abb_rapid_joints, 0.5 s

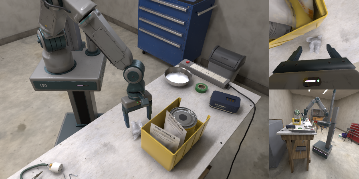R joints -33 39 26 106 140 -34 58, 409 413 946, 18 8 -98, 44 -90 1, 88. Torso joints 580. Camera 933 396 1589, -74 0 -67, -1 100 1
MoveAbsJ [-32.5,38.5,25.7,105.8,140.4,-34.1,57.9], vmax, fine, tool0;
g_MoveTo 87.6;
Set_torso [579.6];

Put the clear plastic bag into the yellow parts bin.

MoveAbsJ [-35.0,43.0,21.8,106.0,136.3,-29.2,61.8], vmax, fine, tool0;
